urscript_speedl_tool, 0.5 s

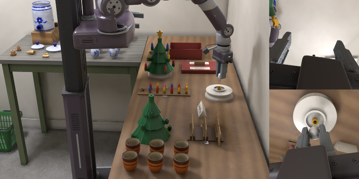R 393 693 1619, 0 100 0, 40 1 -92, 24. L 14 540 2077, 96 7 -25, 26 -32 91, 94. Base. Camera 805, -1 42 91, 100 3 0

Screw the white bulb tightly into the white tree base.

speedl(in_tool([-0.002, 0.001, 0.024, 0.00, -0.01, 0.00]), a=5) # right
rq_move(200) # right
speedl(in_tool([-0.001, -0.001, -0.001, 0.00, 0.00, 0.00]), a=5) # left
rq_move(0) # left
set_base([0.000, 0.000, 0.000])
